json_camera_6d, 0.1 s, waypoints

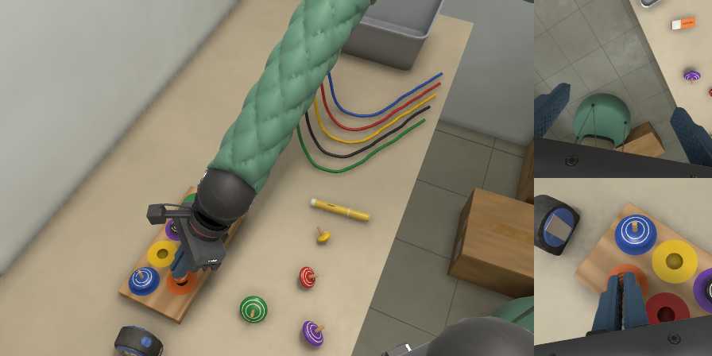R -155 159 852, -46 67 59, -39 -74 55, 4. L 148 260 484, 1 59 80, -39 -74 55, 110. Camera 849, -1 -59 -81
{"right": {"position": [-0.155, 0.159, 0.852], "rotation": [-0.802, -0.023, -0.597, -0.387, -0.742, 0.548], "gripper": 0.004}, "left": {"position": [0.148, 0.260, 0.484], "rotation": [-0.923, 0.316, -0.221, -0.385, -0.740, 0.551], "gripper": 0.110}}

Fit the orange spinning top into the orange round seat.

{"right": {"position": [-0.156, 0.161, 0.853], "rotation": [-0.806, -0.021, -0.592, -0.385, -0.740, 0.551], "gripper": 0.000}, "left": {"position": [0.148, 0.260, 0.484], "rotation": [-0.923, 0.316, -0.221, -0.385, -0.741, 0.550], "gripper": 0.110}}
